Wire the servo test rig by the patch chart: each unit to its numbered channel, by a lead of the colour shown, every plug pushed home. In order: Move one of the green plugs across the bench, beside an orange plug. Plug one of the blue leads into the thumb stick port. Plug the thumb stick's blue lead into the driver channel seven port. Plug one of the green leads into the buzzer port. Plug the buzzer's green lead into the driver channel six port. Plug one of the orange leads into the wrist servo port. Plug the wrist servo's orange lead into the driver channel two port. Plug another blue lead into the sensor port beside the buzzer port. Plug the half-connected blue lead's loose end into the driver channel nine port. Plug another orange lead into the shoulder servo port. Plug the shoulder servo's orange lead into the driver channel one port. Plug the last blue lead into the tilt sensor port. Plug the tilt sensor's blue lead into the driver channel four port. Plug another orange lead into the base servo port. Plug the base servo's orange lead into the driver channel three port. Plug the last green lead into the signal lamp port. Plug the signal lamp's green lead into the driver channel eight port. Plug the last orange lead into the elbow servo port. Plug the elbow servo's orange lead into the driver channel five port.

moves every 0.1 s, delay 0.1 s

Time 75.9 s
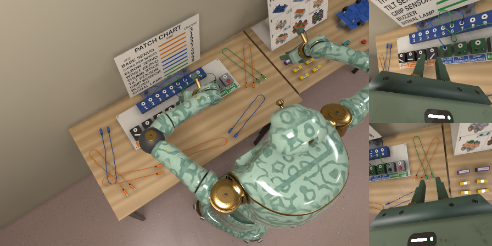C570 R617794445469587539579501561026e698746390 L499803391450582528587549511026e472748331

L497507460467520516500
L497511462465519514500
L497515463464518512500
L497519463464518510500
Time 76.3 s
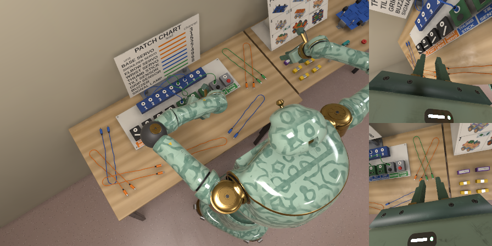C570 R616794444469587539579501561026e698746390 L498807375436577506569560460026e476742335

L497524464464517507500
L496528465464516505500
L495532466465514504500
L495537466467512502500
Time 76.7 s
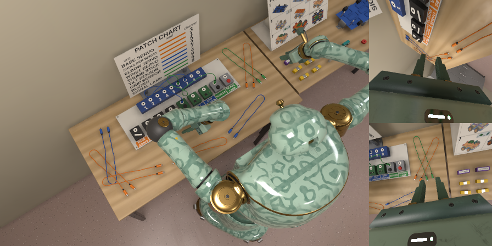C570 R617794444469587539579501561026e698746390 L496818360428567485549534419026e480748339

L496540469472509501500
L496540474480507500500
L496536480488504499500
L496529487
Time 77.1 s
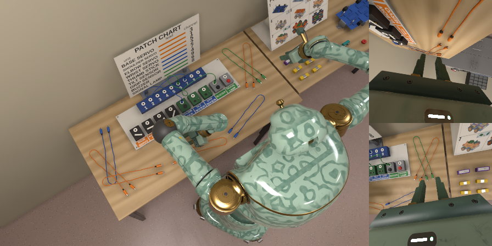C570 R617794445469587539579501561026e698746390 L494835348424558471537502407026e482763339

L497518493
L499508497
L500502499500500500500
hold
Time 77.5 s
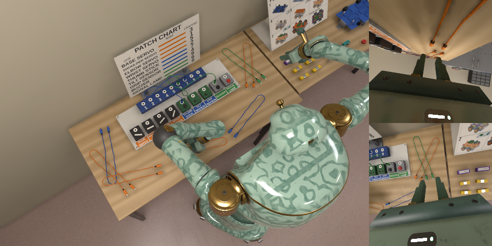C570 R616794444469587539579501561026e698746390 L493841345424557470537500407026e482767338

hold
L500499500
hold
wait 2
L495507499e496510493
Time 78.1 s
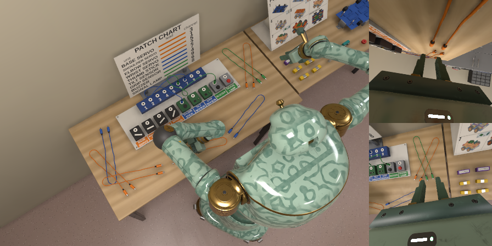C570 R617794444469587539579501561026e698746390 L493841345424557470537500407026e482767338

L491514498501500500500
L491520497
L494521498
L496518498
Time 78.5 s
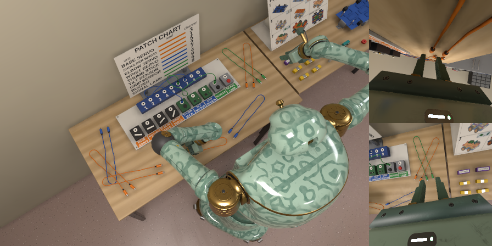C570 R616794444469587539579501561026e698746390 L489849345424557470537500407026e480775333

L497513499
hold
L499502499
hold
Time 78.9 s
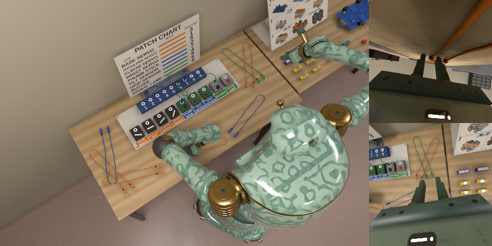C570 R617794444469587539579501561026e698746390 L488852345423557470537501407026e481778332

L499502499
L499502499500500499474
L499501499
L500500499
hold
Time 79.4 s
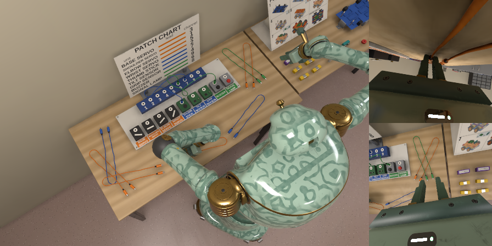C570 R617794444469587539579501561026e698746390 L488852345424557470537500407011e480777332

hold
hold
L499488499501500499500e494492498
L499475501503499498500
